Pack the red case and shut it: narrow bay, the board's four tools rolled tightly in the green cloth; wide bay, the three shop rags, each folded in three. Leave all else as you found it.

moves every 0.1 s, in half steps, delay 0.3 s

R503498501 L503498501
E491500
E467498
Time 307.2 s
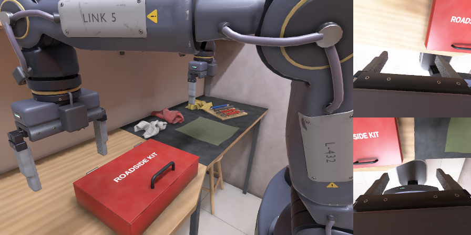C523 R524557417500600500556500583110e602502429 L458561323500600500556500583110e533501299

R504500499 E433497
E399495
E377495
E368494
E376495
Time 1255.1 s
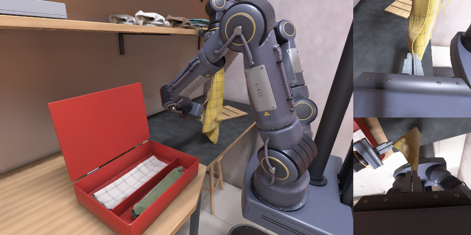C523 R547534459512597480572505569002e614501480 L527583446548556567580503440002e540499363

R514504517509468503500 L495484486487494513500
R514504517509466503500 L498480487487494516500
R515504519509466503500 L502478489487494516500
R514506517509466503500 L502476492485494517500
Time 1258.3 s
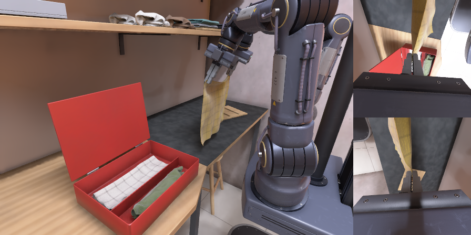C523 R565547488479593530420466549002e655496461 L532547440461592503574534441002e563492360

hold
hold
R501498497 L501500497
hold
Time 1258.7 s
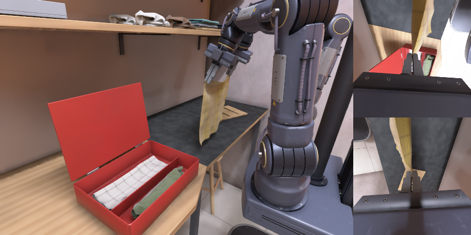C523 R565547488479593530420466549002e654496461 L532547440461592503574533441002e563492360

hold
R501500497
hold
hold
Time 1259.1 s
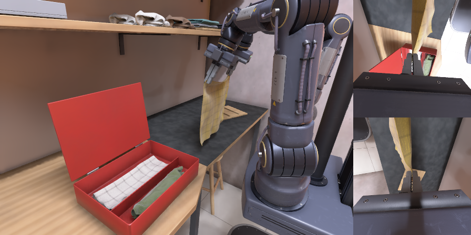C523 R565547488480593530420466549002e654496461 L532547440461592503574533441002e563492360

hold
hold
hold
hold
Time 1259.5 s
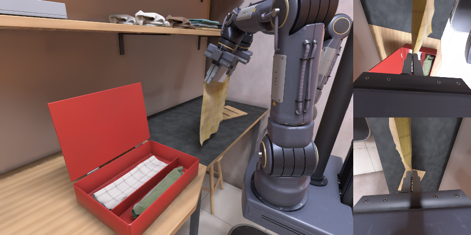C523 R565547488479593530420466549002e654496461 L532547440461592503574533441002e563492360

hold
hold
R498498501 L497498499
R482500512501498502500 L481502511501500502500
R464504525504498502500 L462504523502502503500
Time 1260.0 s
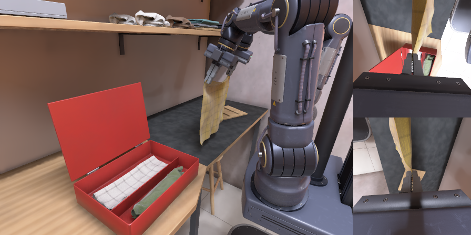C523 R565547488479593530420466549002e654496461 L532547440461592503574533441002e563492360

R455506533505498504500 L454506531503502505500
R453506534507498503500 L452506532503502505500
R455504533507500503500 L452504530503500505500
R455504530505500504500 L454504529503500505500
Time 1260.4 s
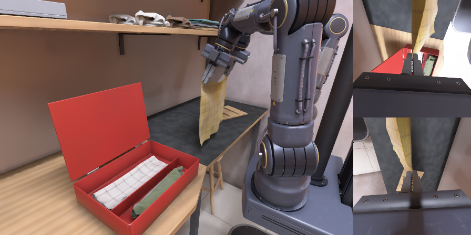C523 R561547490479593531420465549002e651496465 L528547442460592504573534441002e563492362

R457504529506498506500 L456504527504502507500
R458506531508498509500 L457504529507502510500
R457506529509498510500 L457506529508504512500
R459504528511496512500 L459504528511504512500
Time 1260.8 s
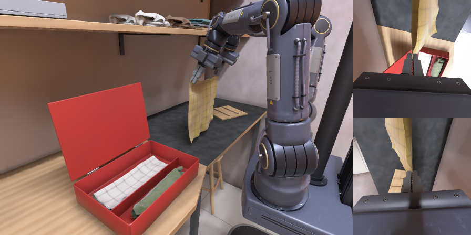C523 R552548497477591534420463547002e643497474 L519548448458590505572537441002e561493369

R460504527510496515500 L457504526512504514500
R462504526510496515500 L459504525511504517500
R460504527511498517500 L459504525511504517500
R457504526511498517500e485510520 L460506527510504515500
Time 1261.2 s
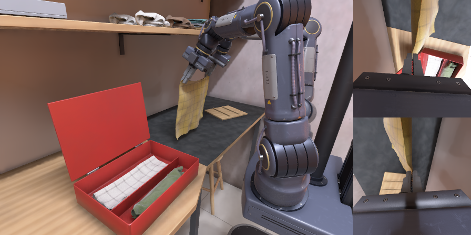C523 R543550503472588538422456544002e637499478 L510550455452587510568544442002e560494374

R459504525510496515500 L462506526510504515500
R464504525509496513500 L464504525509504513500
R470506520508498512500 L469506518508502512500
R476510514506498508500 L474510515506502508500
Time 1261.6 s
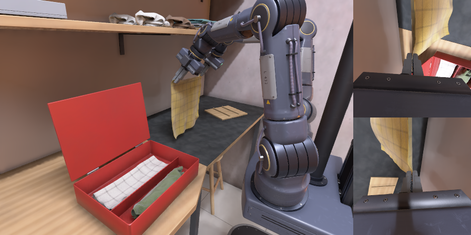C523 R533551510460580544427443538002e635500482 L500551461443580519561557444002e559494377

R482514510506498506500 L482514510504502507500
R490516507 L490516507e505502514
R500520500 L502520499
R508526494501500502500 L508526494
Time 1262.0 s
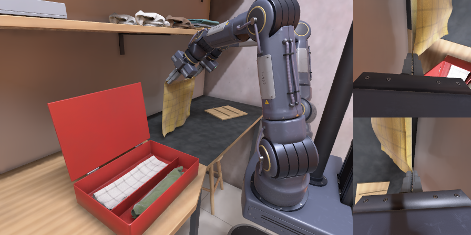C523 R526553515454575547431436534002e632501485 L493553466437574524555564446002e558495380

R512528489 L512528489
R514530488 L514530488
R520530487 L519528485
R525530483499500498500 L525530480
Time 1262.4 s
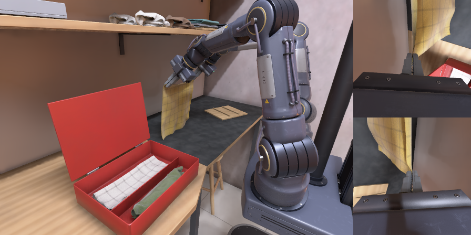C523 R525557516452573548432435532002e631502485 L492557467436573525554565446002e559495382

R529528478 L529530478499500498500
R530530477498502497500 L530532477498498497500
R530530477 L530532477
R530530477499500498500 L532530479499500498500
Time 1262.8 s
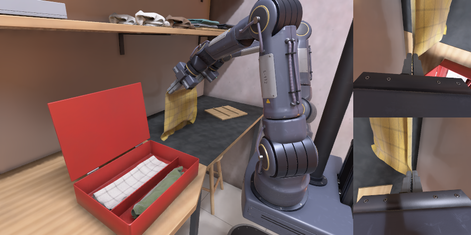C523 R528564513452573549432434532002e633501484 L495564464436573525554565446002e560495380

R532530479498500497500 L530530477498500497500
R533532478 L530532477
R532534476498502497500 L532534476498498497500
R532534476497502495500 L532534476497498495500
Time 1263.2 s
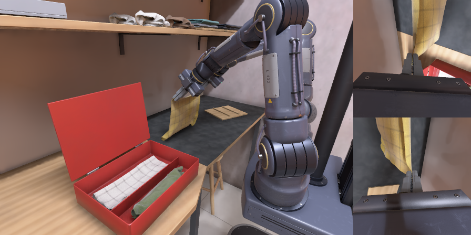C523 R535571509454575548431436533002e636500481 L502571460437574524555564446002e562494379

R535534477497500495500 L535534477497498495500
R535534477497500495500 L535534477497500495500
R534534475497502495500 L534534475497500495500
R534534475497502495500 L534534475497498495500
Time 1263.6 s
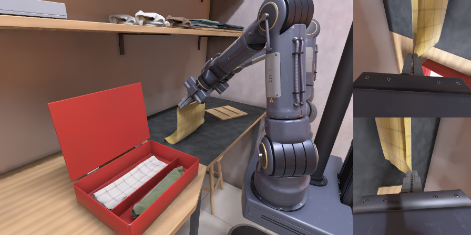C523 R542578504456577547429438535002e638499479 L509578455439576522557561445002e564494378

R534532475497500495500 L534534475497498495500
R535532477497500495500 L535534477497498495500
R535534477496502493500 L535534477496498493500
R534534475496502493500 L534532475496500493500
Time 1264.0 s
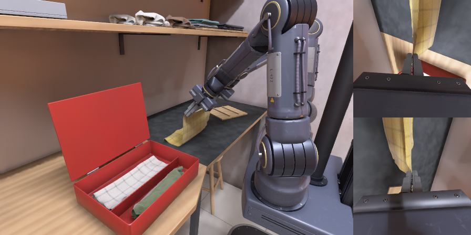C523 R549586499459579545428442537002e639498478 L516586451442579519560558444002e566493378

R532532476496500493500 L532530476498500494500
R534530475497500495500 L534530475497498495500
R534528475496502493500 L534530475496498493500
R534528475496502493500 L534528475496498493500
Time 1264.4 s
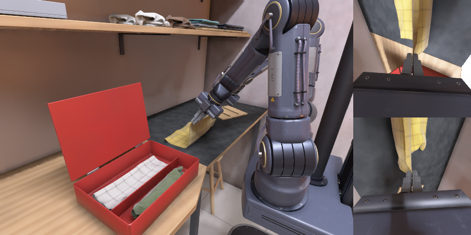C523 R556593495463582543426446540002e640498477 L523593446445582516562554443002e567493378

R534528475496502493500 L534528475496498493500
R535526477496502493500 L535528477496498493500e513500508
R535528477496502493500 L535528477494498492500e514500510
R534528475496500493500 L534528475496498493500e510502508
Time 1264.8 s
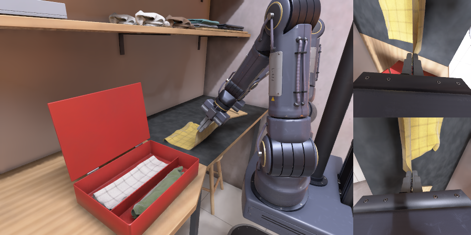C523 R563599490467585541424450542002e640498477 L529599441448584514565550443002e569493379

R534528475496500493500 L534528475496498493500e506502508
R532526476496502493500 L532526476496500493500e507502510
R522516485497502495500 L520514487e504500507
L507506493
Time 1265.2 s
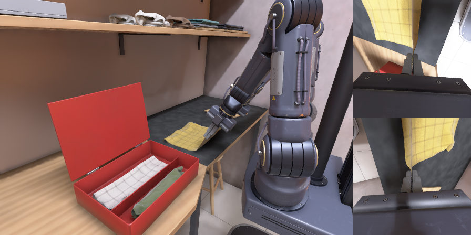C523 R570605485471588538422455544002e639498477 L536605436452587510568545442002e571494381

hold
R499498498
hold
hold
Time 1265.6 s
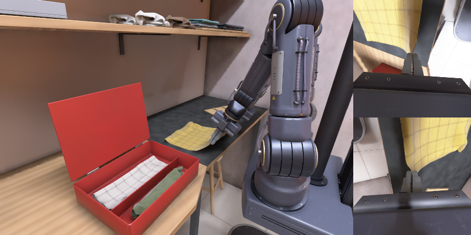C523 R574609482474589537421459545002e638498478 L541609434454589509569542441002e572494383

hold
R489496505496502493500 L489494505494498492500
R476492511491502487500 L478490510490496485500
R467490515489504483500 L470490513487494480500
R468490514489504483500e471518536 L470490513487494480500
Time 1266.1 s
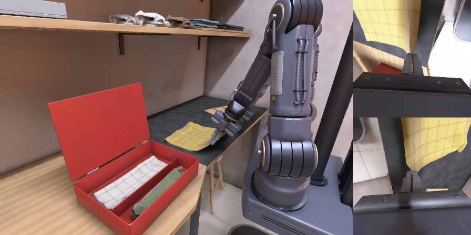C523 R574609482475590536421459545002e638498478 L541609434455589508570541441002e572494383

R471492515489504483500 L470492513488496479500
R473494513486504483500 L473494513488496479500
R472494516484504480500 L474496515486494476500
R473496518482504476500 L475498517487494473500
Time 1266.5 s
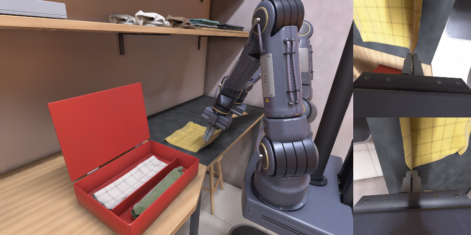C523 R567607486486595529418472550002e633501483 L534607437467595498577525441002e563495383

R473500518480504477500 L475504517488494475500
R474504515478504478500 L474506515488494475500
R477508516480504482500 L476510514489496476500
R475512517480504482500 L474512515492496477500
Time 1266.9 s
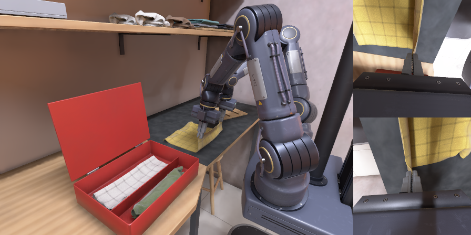C523 R561607489502598517417492555002e626506491 L529607440485598488582505443002e553499387

R475514517482504483500 L477514516492496477500
R477516516483502482500 L477516516491496480500
R477518516484502484500 L476518514492498481500
R476518514484502487500 L476518514495498482500
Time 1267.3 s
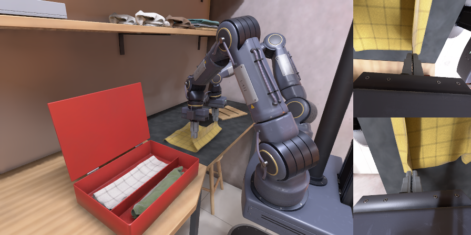C523 R556609493516599502419512557002e617513500 L523609444503598481583487446002e543505394

R476520514485502488500 L477518516497498481500
R477520516485502488500 L477520516497498481500
R480522513485500488500 L477522513498498482500
R482524512485500488500 L480524513498498479500
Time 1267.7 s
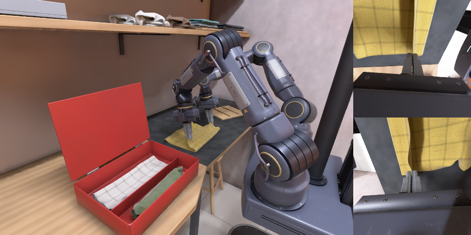C523 R551612496525596491421526556002e608522505 L519612447515596476581474448002e535513401

R482526510484500487500 L483526511499498477500
R486528507484500487510 L487526506499500477510
R496516501490500492507 L496514501500500486507
R505502497498500497514 L504502495499500496514
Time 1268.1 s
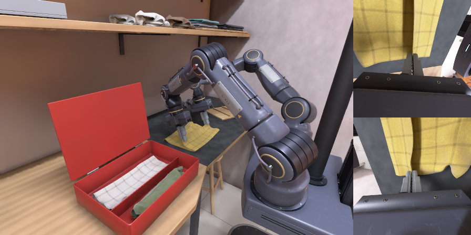C523 R546618500534592479425540552002e599532509 L513618451531591474576459450002e527523405

R510494493 L508494494
R508494494501500502509 L507494496501500502513
R498494501 L497496499
R489494505502500503505 L491496504502500503500
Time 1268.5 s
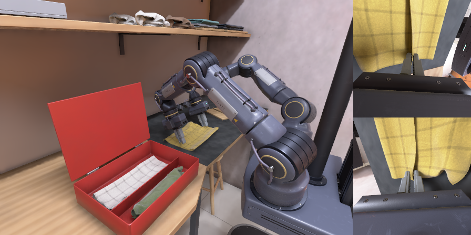C523 R545620500539588474427547550008e595539510 L513620451539588473573453450008e522529407

R484496508503500505500 L486496507503500505500
R485496510503500505500 L485494510504500507500
R487496509503500505500 L485494510503500505500
R486494507504500507506 L487494509503500505507
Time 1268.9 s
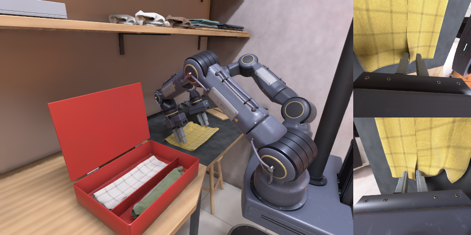C523 R544620501538589475426545550018e595538510 L512620452538589474573455450017e523529407

R486484507508500512500 L486486507507500510500
R487472509510500515508e519482499 L488474508511500517515
R490460507515500522500 L490462507515500522500
R492456506518500527508 L489454505518500527516
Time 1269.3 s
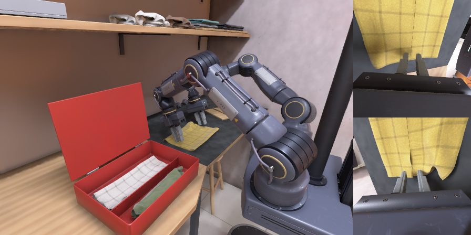C523 R541619503534591477425541551024e594538510 L508619454534591477575459448017e523529407

R491450504519500528500 L491450504521500527500
R491452504518500527500 L491452504520500525500
R492468503511500517500 L495468503511500517500
hold
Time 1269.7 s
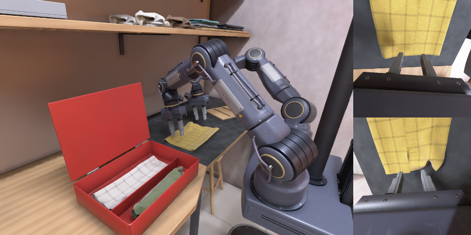C523 R539611505518597487419522555040e601530509 L506611456518598487580478445040e528520402

L500500500
R502498499
hold
hold
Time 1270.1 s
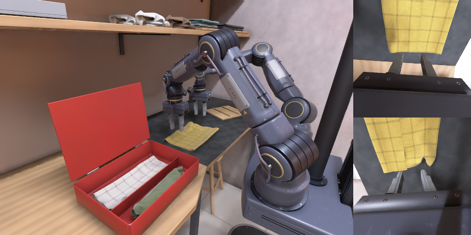C523 R537606506509599494418511556040e607524506 L505606457509599494582489444040e532513397

hold
R502498499
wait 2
R487504499499502496497 L492506506501500502500
R474508501496502491495 L485512513502500503500
R465512502492500488500 L479516519503500505500
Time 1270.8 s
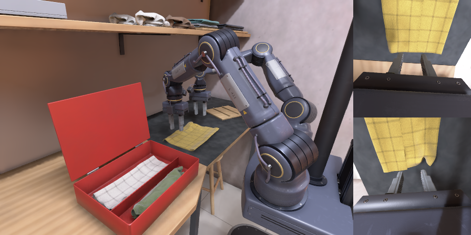C523 R537606506509599494418511556040e607524506 L505606457509599494582489444040e532513397

R466512504493500490500 L481514518503500505503
R467512501493500490500 L482514517503500505500
R467512501493500490496 L481514518
R469512501493500490500 L482516517502500503500
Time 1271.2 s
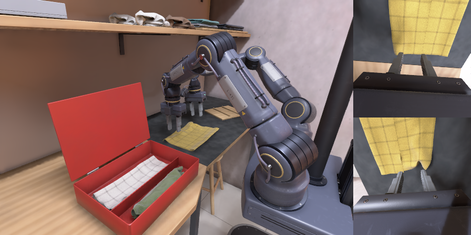C523 R533607506514599490419517556040e600528507 L502608459507600495582492444040e531515399

R472514502494500492500 L486518514502500503500
R481518501496500493500 L490520509502500503500
R489522498497500495500 L494522506
R495524496498500497500 L497526502
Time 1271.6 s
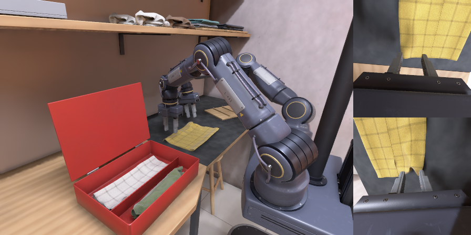C523 R525610507522596485421527555031e589536506 L498612464504600497582495444043e529519403

R498524497499500498500 L498526501e497514514
R499524496499500498500 L498526501501500502500e499512513
R501522497499500498500 L500526500e498512511
R501516497 L499520498
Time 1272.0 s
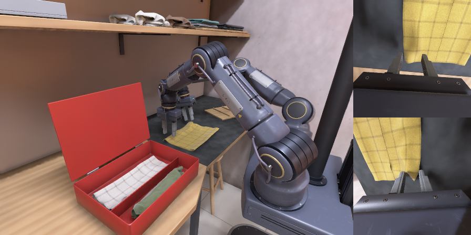C523 R523615507525595482422531554031e584542505 L496616465503600498582496444043e528522405

R502512499 L500512500
R503508498 L502508499
R503506498500500500497 L502508499502500499496
R502504496 L502504496
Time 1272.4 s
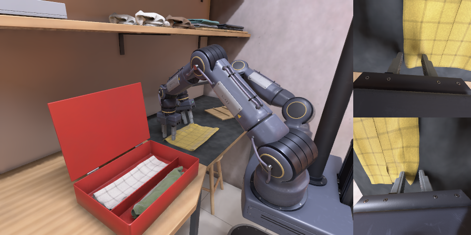C523 R522620507527595481422532553031e582545505 L496622465502600498582497444043e528524407

R502502496500500500495 L504500495500500500491
L507500496
R503498498501500502497 L505500497500500500496
R505498497 L507500496
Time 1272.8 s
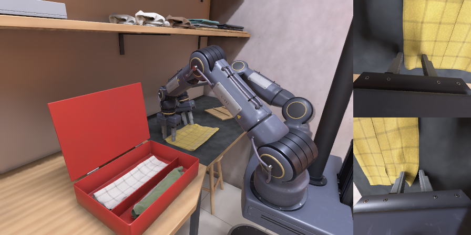C523 R523621507527595481422533553027e582546506 L496624465503600498582497444036e527524407

R505500497501500502497 L505500497500500500495
L507500496
R502500496502500499497 L504500495501500502496
R504500495 L506500494
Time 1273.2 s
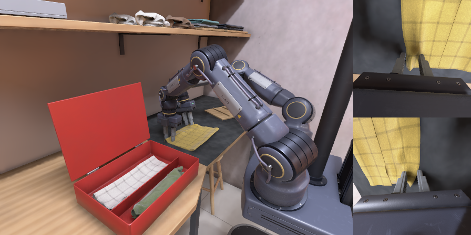C523 R523621506526595482422532554020e583545506 L497624465503600498582496444025e528524407

R504500495500500500497 L504500495500500500496
L507500496
R503498498501500502497 L507500496500500500495
R505500497
